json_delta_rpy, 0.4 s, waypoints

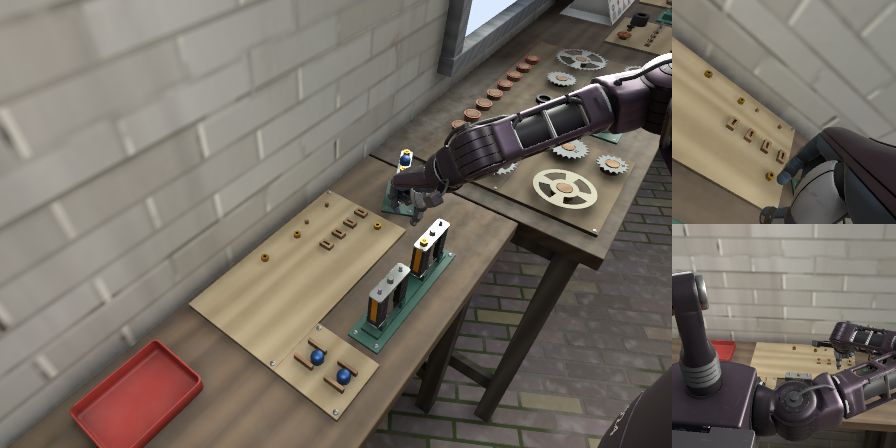R 492 -268 975, -1 0 -100, 99 -16 -1, 14, tips 12 21 105, 13 58 106, 5 37 62, -8 34 56, -18 34 50. Base. Camera 223 276 1536, 44 -56 -70, -79 -62 1

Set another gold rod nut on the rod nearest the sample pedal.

{"arm": {"position": {"x": 74.2, "y": -32.9, "z": -75.3}, "rotation": {"roll": -0.1, "pitch": -0.4, "yaw": -0.8}, "thumb": {"thumb_x": 0.1, "thumb_y": -0.1, "thumb_z": 0.0}, "index": {"index_x": -0.2, "index_y": 0.1, "index_z": 0.1}, "middle": {"middle_x": 0.0, "middle_y": 0.0, "middle_z": 0.1}, "little": {"little_x": -0.1, "little_y": -1.0, "little_z": 0.9}}, "base": {"forward": 0.0, "left": -0.1, "turn_left": 0.0}}
